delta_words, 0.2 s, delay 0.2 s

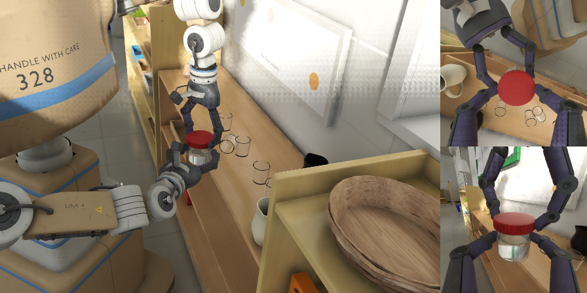R -27 516 802, 33 5 94, 94 0 -33, 51, tips 0 -34 145, 0 34 147. L -21 479 803, 0 100 0, -70 0 71, 58, tips 0 43 145, 0 -32 146. Camera 655, 2 53 85, 100 -4 0

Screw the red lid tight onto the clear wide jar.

R left 1 close 16t500524493i500462487 L left 2 near 2 cw 33 close 15t500472495i500538486
